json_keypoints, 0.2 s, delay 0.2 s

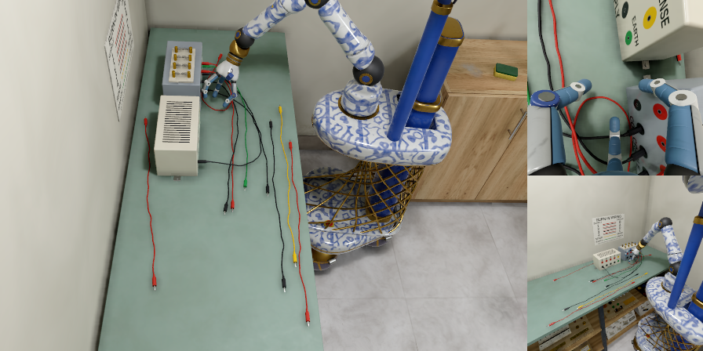R 610 18 67, 38 44 -81, 86 -49 13, 77, tips 0 -46 147, 40 23 146, -41 23 147. Base. Camera 438 1528 1397, -2 -65 -76, -100 -6 7
{"arm": {"points": [564.6, -35.3, 164.5, 568.0, 41.4, 60.4, 651.4, -6.2, 73.0], "thumb": [0.0, -46.4, 146.7], "index": [40.1, 23.2, 146.3], "middle": [-40.7, 22.6, 146.6]}, "base": [0.0, 0.0, 0.000]}

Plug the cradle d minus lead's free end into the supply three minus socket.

{"arm": {"points": [592.5, -26.1, 152.4, 571.1, 43.8, 45.5, 664.9, 21.2, 56.1], "thumb": [0.0, -46.0, 146.4], "index": [40.0, 23.1, 146.3], "middle": [-40.7, 22.7, 146.6]}}
